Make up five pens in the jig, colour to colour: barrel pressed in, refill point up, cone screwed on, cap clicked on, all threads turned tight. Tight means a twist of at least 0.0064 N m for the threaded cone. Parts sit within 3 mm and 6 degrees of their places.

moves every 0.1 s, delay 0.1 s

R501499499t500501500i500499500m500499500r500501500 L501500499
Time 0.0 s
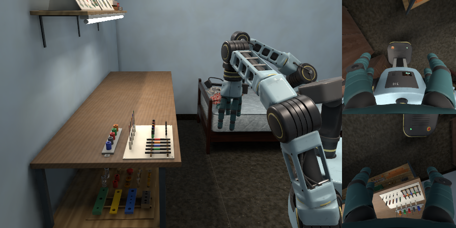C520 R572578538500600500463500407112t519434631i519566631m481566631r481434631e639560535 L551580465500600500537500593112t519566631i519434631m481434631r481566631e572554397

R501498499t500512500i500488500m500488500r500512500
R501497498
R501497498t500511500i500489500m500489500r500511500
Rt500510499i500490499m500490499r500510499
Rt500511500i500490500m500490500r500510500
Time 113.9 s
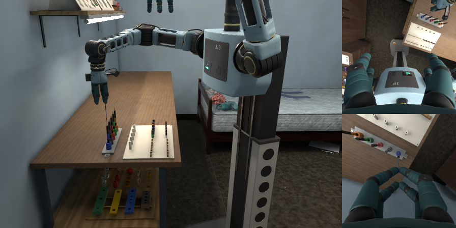C520 R425588538500600500544500410000t519492631i519508632m481506630r481493631e472523599 L492494500500600500468500595112t519566631i519434631m481434631r481566631e553468462

hold
R501502500
hold
hold
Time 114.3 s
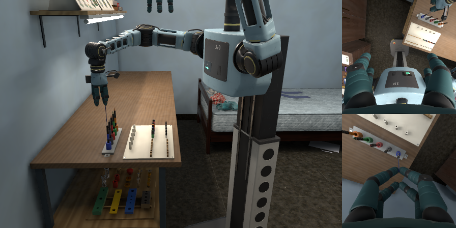C520 R425590538500600500544500410000t519492631i519508632m481506630r481493631e471524599 L492494500500600500468500595112t519566631i519434631m481434631r481566631e553468462

hold
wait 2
R502511500
R502525500
R502543500499500500500
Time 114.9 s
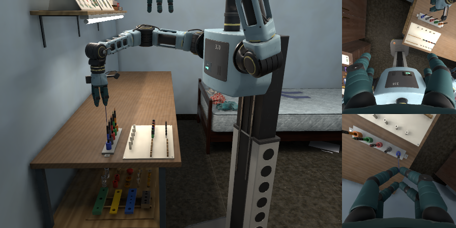C520 R425592538500600500544500410000t519492631i519508632m481506630r481493631e471525599 L492494500500600500468500595112t519566631i519434631m481434631r481566631e553468462

R501554500499500501500e498519495
R501554500
R502549501499500501500
R502538501
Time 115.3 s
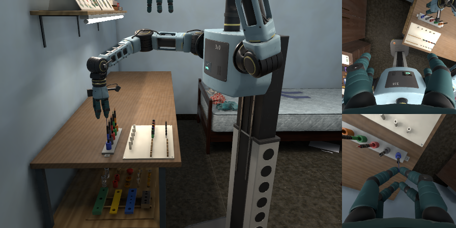C520 R425608538499600499544500410000t519492631i519508632m481506630r481493631e471531597 L492494500500600500468500595112t519566631i519434631m481434631r481566631e553468462

R502528500
R502517500
hold
hold
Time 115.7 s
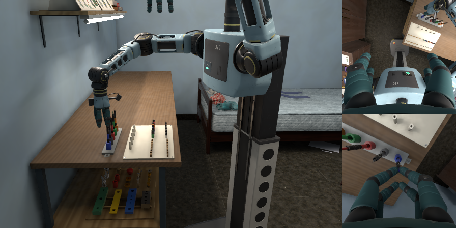C520 R425615539499600499544499410000t519492631i519508632m481506630r481493631e470534596 L492494500500600500468500595112t519566631i519434631m481434631r481566631e553468462

hold
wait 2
R501500500t500502499i500496498m500498499r500502499
R501497500t500499500i500500501m500499500r500499500
R501486500t500498500i500502500m500502500r500498500
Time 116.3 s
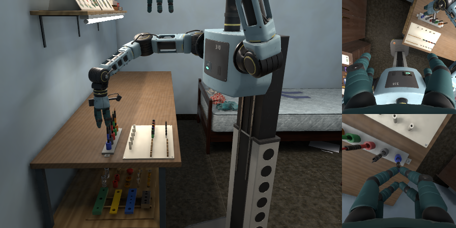C520 R425616539499600499544499410000t519492631i519508632m481506630r481493631e470534596 L492494500500600500468500595112t519566631i519434631m481434631r481566631e553468462

R504475501500497501500t500496500i500504500m500505500r500496500
R519470506498483503500t500493500i500508499m500508500r500493500
R538473512497466504500
R557485520495449506500t500496500i500504499
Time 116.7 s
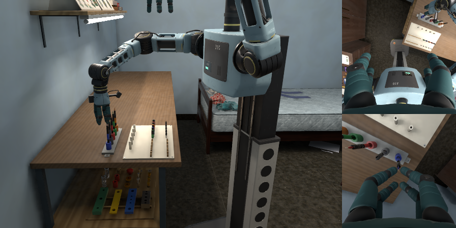C520 R427609539498600498551499414010t519487631i519513632m481511631r481488631e472530602 L492494500500600500468500595112t519566631i519434631m481434631r481566631e553468462

R570496525493438506500
R577505530492432505500m500502500
R581509532491429504500e542506562
R582511533490427502500
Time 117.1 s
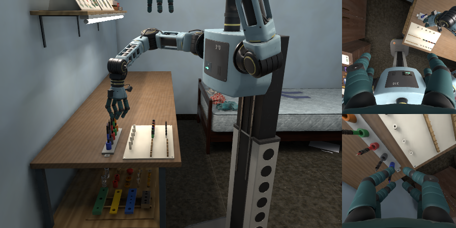C520 R447608547495599489591500460015t519484631i519515631m481515631r481485631e482530622 L492494500500600500468500595112t519566631i519434631m481434631r481566631e553468462

R582511534489427500500
R580512536489427497500
R578514537490428495500
R573519536491429494500
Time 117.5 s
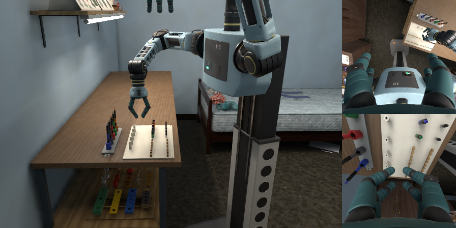C520 R471611558508597479594500534015t519484631i519515631m481516631r481485631e497534637 L492494500500600500468500595112t519566631i519434631m481434631r481566631e552468462

R567524534492430492500
R559533531494432491500
R550541527495435490500
R538548520497443491500
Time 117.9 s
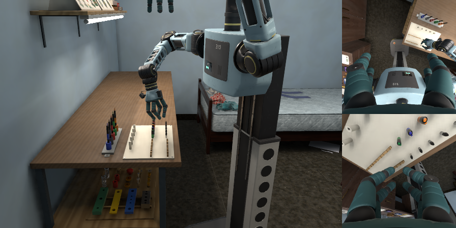C520 R491619568529595485548500588015t519484631i519515631m481516631r481485631e501536640 L492494500500600500468500595112t519566631i519434631m481434631r481566631e552468462

R526549514498453492500
R516543508499468495500
R508533503
R505524501
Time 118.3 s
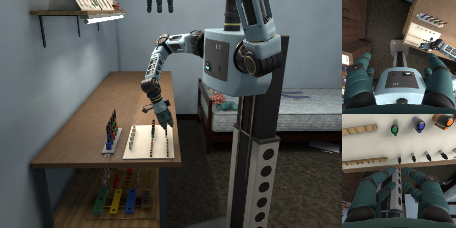C520 R499634573541591500502500600015t519484631i519515631m481516631r481485631e493541634 L492494500500600500468500595112t519566631i519434631m481434631r481566631e552468462

R502517500
R501511500
R501506499e500506499
hold
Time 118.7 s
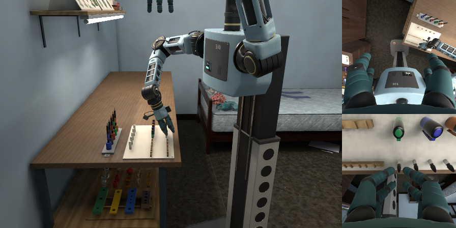C520 R500639573541591501498500600015t519484631i519515631m481516631r481485631e491543632 L492494500500600500468500595112t519566631i519434631m481434631r481566631e552468462

hold
hold
hold
hold
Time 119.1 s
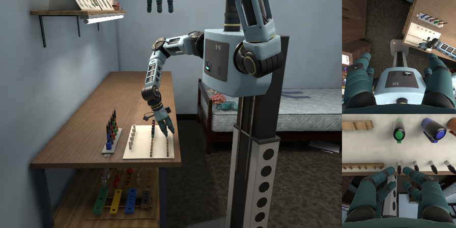C520 R500640573541591501498500600015t519484631i519515631m481516631r481485631e492543632 L492494500500600500468500595112t519566631i519434631m481434631r481566631e552468462

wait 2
R501500500t500506500i500495500m500496500r500505500
hold
Rt500506500m500496500r500505500
Rt500506500i500495500m500496500r500505500
R500499500t500501499i500501500m500496500r500505500
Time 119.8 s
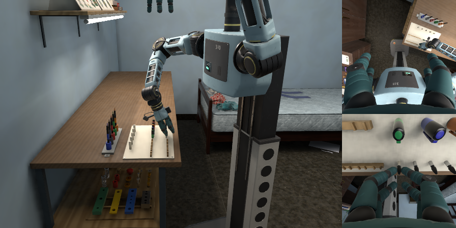C520 R500640573541591501498500600006t519490632i519512631m481512631r481490631e492543632 L492494500500600500468500595112t519566631i519434631m481434631r481566631e552468462

Rt500500499i500500499m500496500r500505500
Ri500500499m500496500r500504500
Rm500496500
Rm500495500
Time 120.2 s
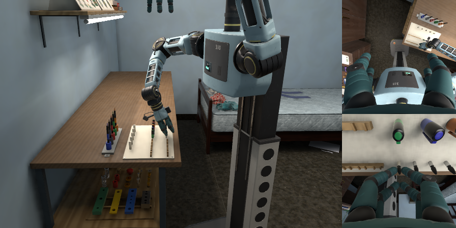C520 R499640574541591501498500600007t519489631i519512631m481508631r481494631e492543632 L492494500500600500468500595112t519566631i519434631m481434631r481566631e552468462

Rt500503499i500496499m500496498r500505498
Rt500505498i500494498m500495497r500508496
Ri500493498m500495497
R502494499
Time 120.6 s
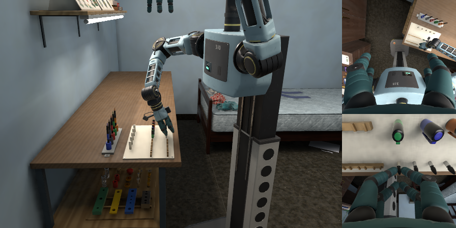C520 R499640574541591501498500600004t519490631i519511631m481507631r481495631e492543632 L492494500500600500468500595112t519566631i519434631m481434631r481566631e552468462

R502483499
R501469499500491500500
R498457499500475500500
R486452496500457500500
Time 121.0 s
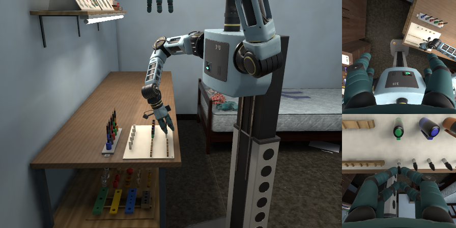C520 R499634574540591502494500600004t519491630i519510631m481507631r481495631e493541634 L492494500500600500468500595112t519566631i519434631m481434631r481566631e552468462

R467452489500443500500
R449456481501435500500e458487456
R435460475501431500500e455483447
R429462471501430500500
